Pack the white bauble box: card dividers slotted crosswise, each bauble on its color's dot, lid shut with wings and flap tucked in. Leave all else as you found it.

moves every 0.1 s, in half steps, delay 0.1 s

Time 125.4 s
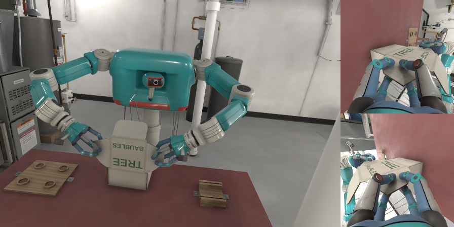C522 R449604414581557487472558576015t500488623i514500624m500516623r486500623e367565483 L500605408418558502457442431014t500514623i515500623m500487623r487500623e584560465

Rt500505500i494500499m500495500r505500500 Lt500495500i495500500m500506500r506500500
Ri493500499m500495500r506500500 Lt500495500i495500500m500506500r506500500
Rt500500499i499500499m500495500r501500499 Lt500495500i495500500m500506499r501500499
Rt500499499m500495500 Lt500498499i496500498m500505497r505500497
Rt500504498i495500497m500497498r506500497 Lt500495496i491500494m500510493r511500493
Rt500508497i489500495m500494496r511500495 Lt500492494i487500492m500514491r516500491
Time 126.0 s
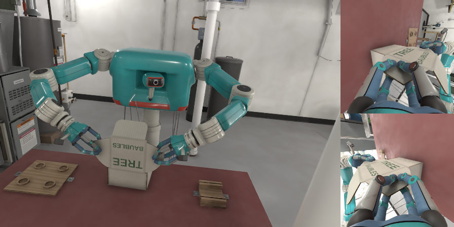C522 R449604414581557487472558576006t500490624i510500624m500510624r489500624e367565483 L500605408418558502457442431004t500509624i511500624m500492624r490500624e584559465

Rt500511495i485500493m500489493r515500493
Rt500511495i484500492m500488493r516500492 Lr513500492
Rm500488493 Lr513500493
hold
Rt500510494
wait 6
Le499486496
Le496468490
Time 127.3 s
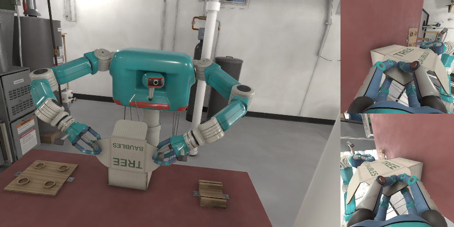C522 R449604414581557487472558576003t500493623i508500624m500509623r491500624e367565483 L500605408418558502457442431003t500509622i510500623m500493623r492500623e584560465

Le496460493
L503496503e494462491
L504496501e492462491
Le487458493
Le485458493
